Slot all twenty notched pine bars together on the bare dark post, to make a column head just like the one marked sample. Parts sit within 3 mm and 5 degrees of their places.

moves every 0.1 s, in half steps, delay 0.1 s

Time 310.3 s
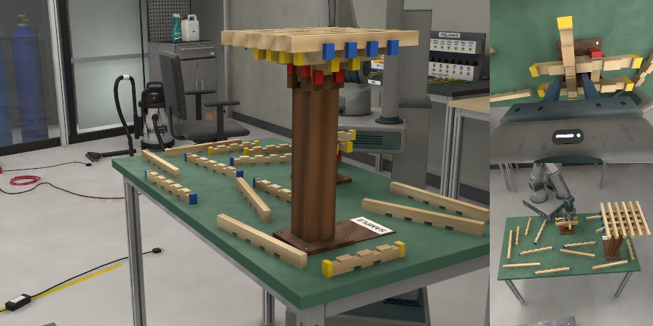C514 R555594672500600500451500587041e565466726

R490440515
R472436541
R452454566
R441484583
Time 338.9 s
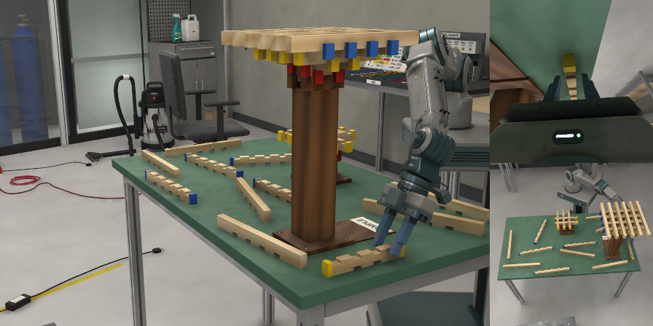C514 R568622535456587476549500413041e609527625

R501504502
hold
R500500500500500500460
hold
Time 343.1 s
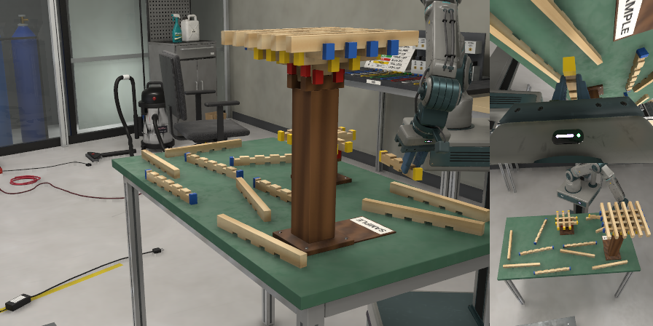C514 R597597605490587549402500481018e621489641

R476484552502538499500
R476484552500538500500
R475484550500538500500
R474484549500540500500
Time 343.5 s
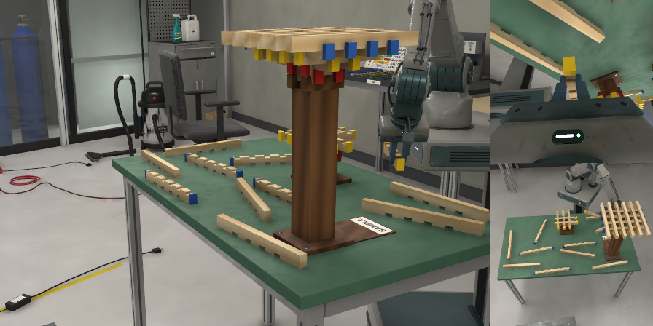C514 R592594616505587550400500510018e616485647

R473484547500540500500
R471484546502538499500
R471482546502538499500
R470484544500538500500
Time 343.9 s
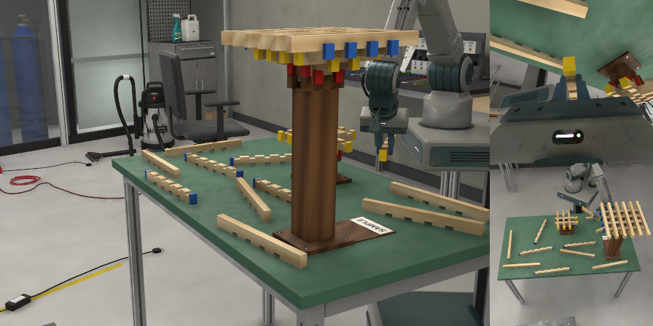C514 R585590627520586546409500540018e611481655

R467484544500538500500
R466484542500540500500
R462484539500540500500
R462484539500538500500
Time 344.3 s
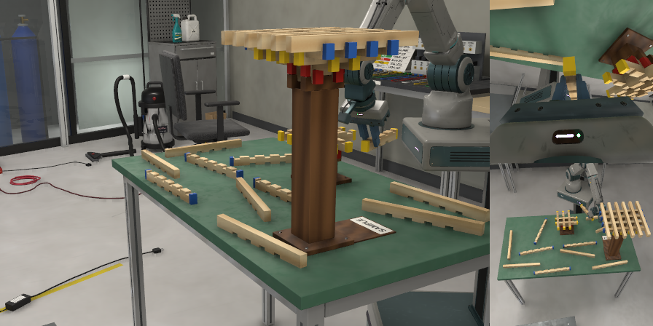C514 R579587635531587539422500562018e608479661

R461484538499538498500
R459484537500538500500
R445484542502532499500
R433484549502524499500
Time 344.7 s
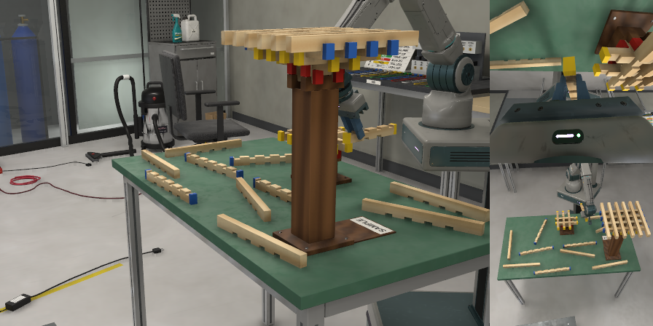C514 R571584643541587529442500581018e604479667

R420492554500512500500
R416502551
R437520535500500500500
R463532516
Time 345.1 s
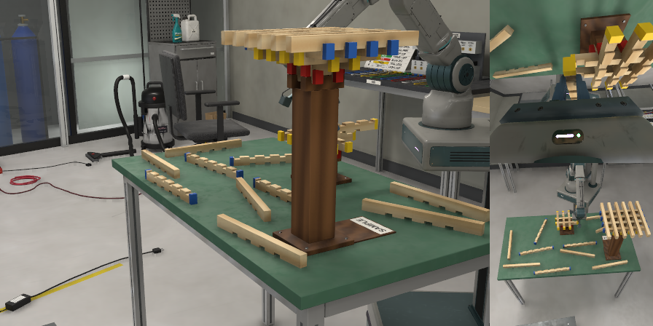C514 R556582653544587524451500587018e596482671

R487524505
hold
hold
hold
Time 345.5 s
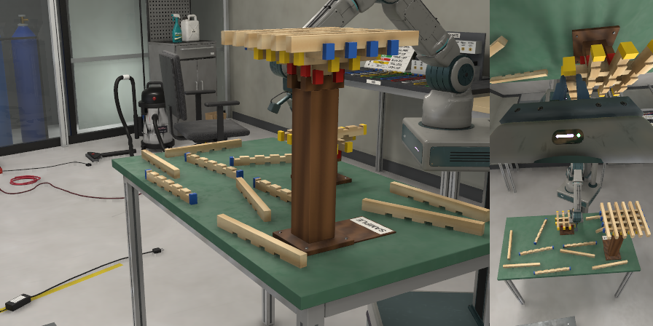C514 R551586655544586525451500587018e592486671

R503510498
R505518497
R503520498
R500518500
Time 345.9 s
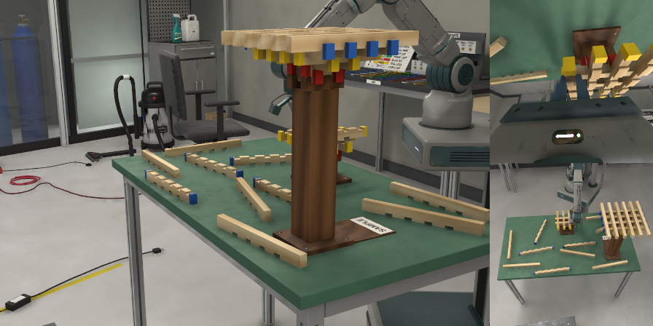C514 R551588655544586525451500587018e591487670

R500516500
R500514500
R500510500500502500500
R500506500
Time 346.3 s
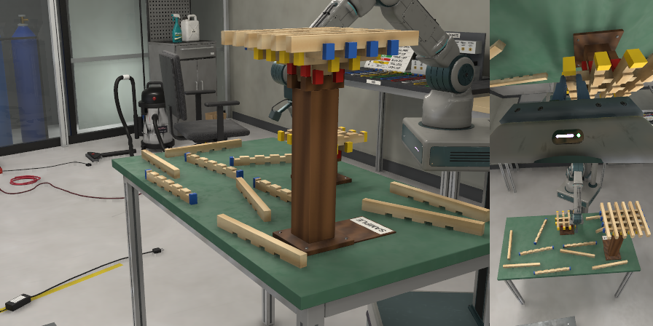C514 R551592655544586525451500587018e590488670

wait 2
R500500500
hold
R500500500500500500523
hold
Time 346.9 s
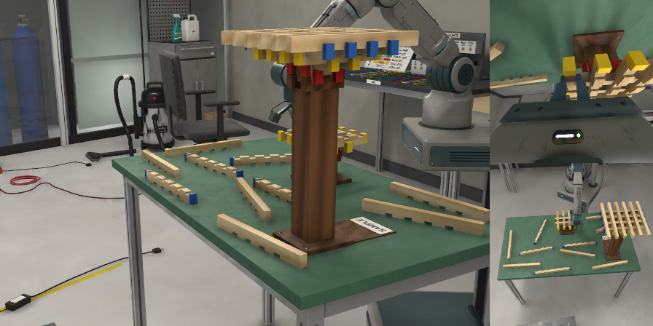C514 R551593655544586524452500588018e590489670

hold
hold
R501496502
R501476502
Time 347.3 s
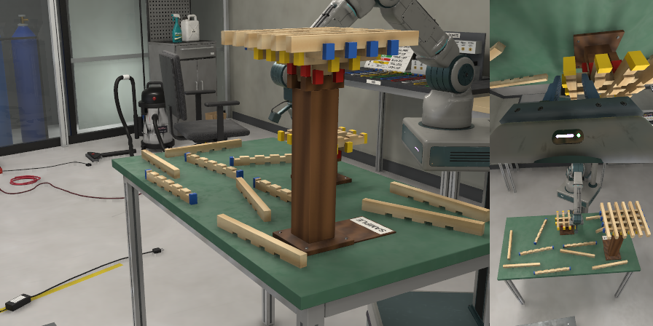C514 R551593655544586524452500588041e590489670

R498452505
R489432522497504504500
R481428545494508510500
R472448573493510513500
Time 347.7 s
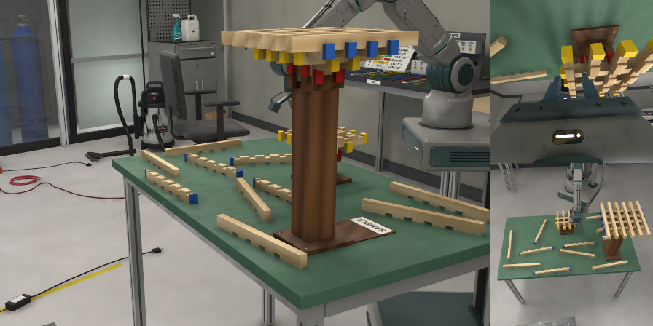C514 R551584656543587523453500588041e593484672

R464472591493510516500
R459492599494510515500
R460498600494510515500e502486540
R460508600493512516500
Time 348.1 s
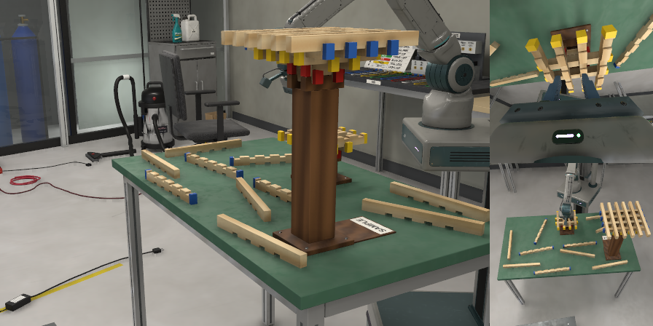C514 R544577674535592516459500591041e596477683

R459514599493512516500
R459524599494512517500
R461534595495512519500
R463546589495512519500
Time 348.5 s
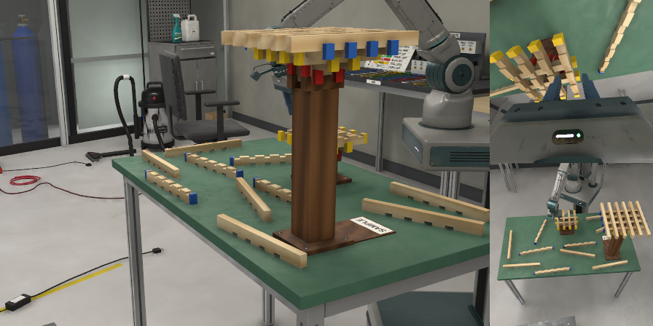C514 R535580695526596508467501595041e594476692

R464554587496512518500
R463562582496512518500
R466568579495512519500
R469572572496512518500
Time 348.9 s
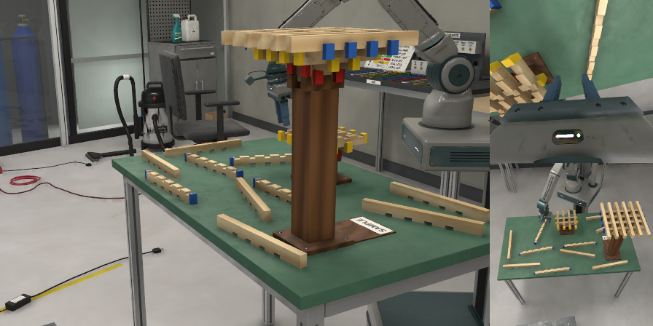C514 R527591713514599503476500597041e589479701

R472574564496512518500
R479564544499508514500
R490546526500506509500
R496524509
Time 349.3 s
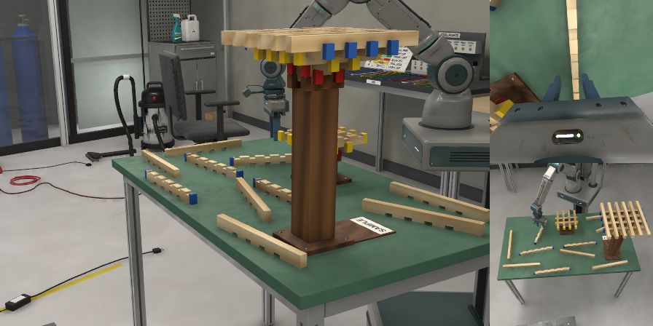C514 R522606726502600500483500599041e582486709

R498508501499500503500
hold
hold
R503524501
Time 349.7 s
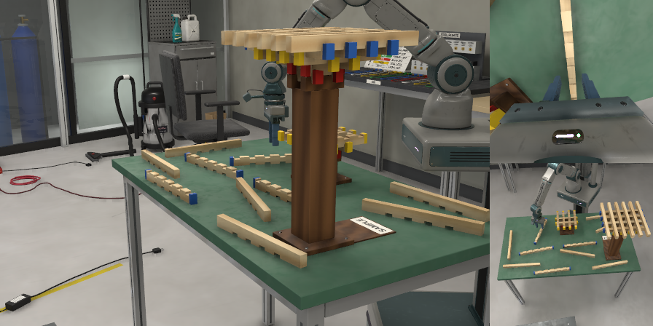C514 R521609728500600500484500599041e581487710

R503548501
R503560501
R500554500
R500542500
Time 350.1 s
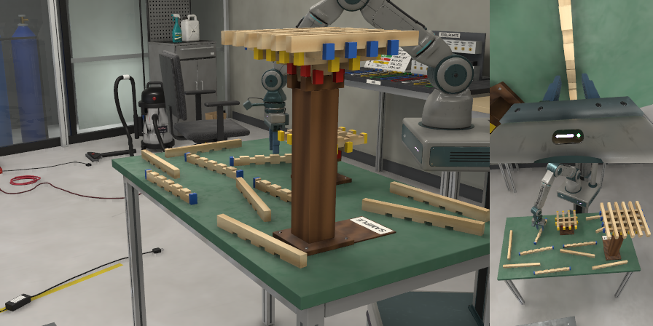C514 R521617728500600500484500599041e577492711

R500528500
R500514500
hold
hold
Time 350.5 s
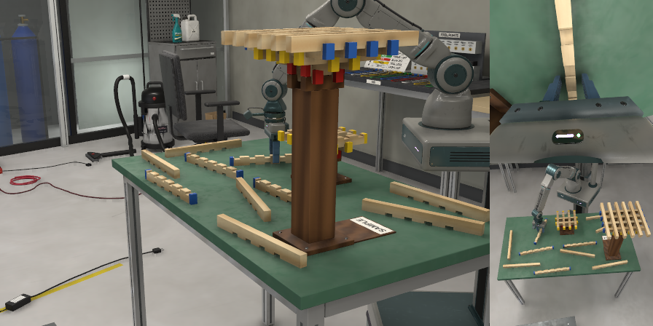C514 R522623728500600500484500599041e574496712

R500498500500502500460
hold
R500500500500500500500
hold
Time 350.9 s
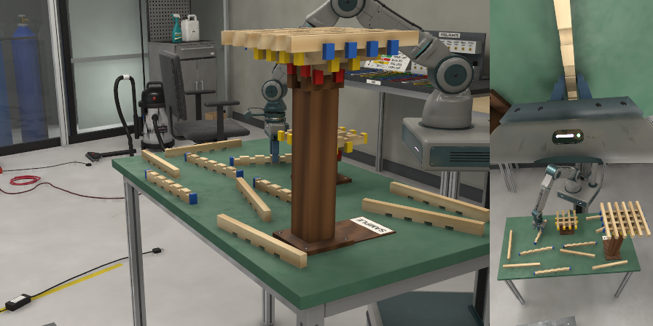C514 R522623728500600500485500599018e574496712

hold
hold
R500476500
R501448497500502500500
R505418493500512500500
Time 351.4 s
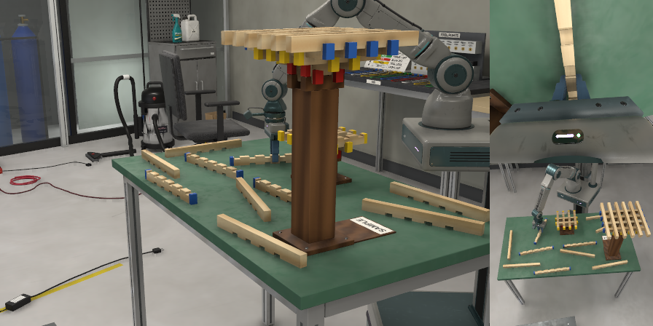C514 R522622728500600500485500599018e575495712

R511402487500524500500
R515394482499532498500e555440463
R520396478499534498500e556444462
R522400474501534497500
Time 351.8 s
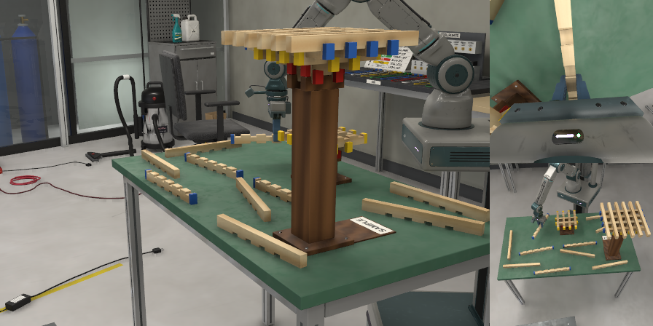C514 R523603725500600500500500600018e585483707

R523402471502536499500
R526412465500536500500
R534428458499538498500
R541444450499538498500
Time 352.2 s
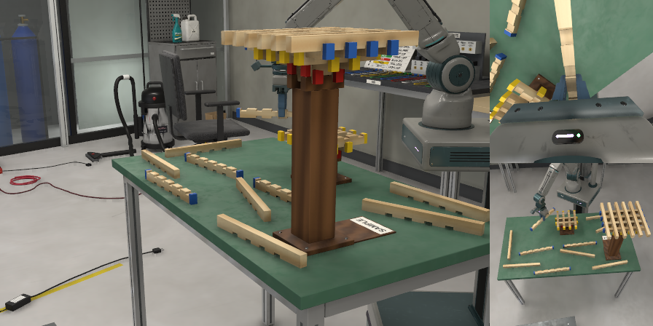C514 R528582719500600500526500597018e598472700

R544458443500536500500
R551472435500536500500
R555484430499538498500
R558492427499538498500
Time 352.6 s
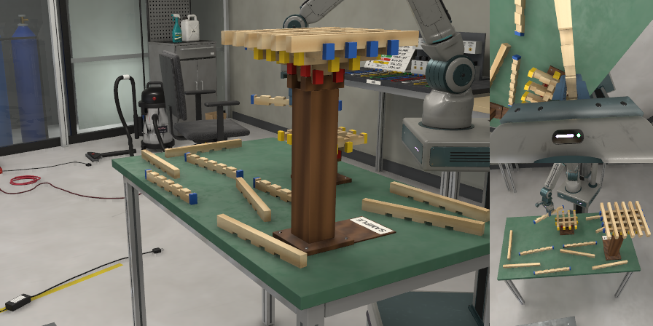C514 R537573707500600500551500586018e610465695

R559498426500536500500
R559506426500536500500
R556514428499538498500
R547528437499538498500
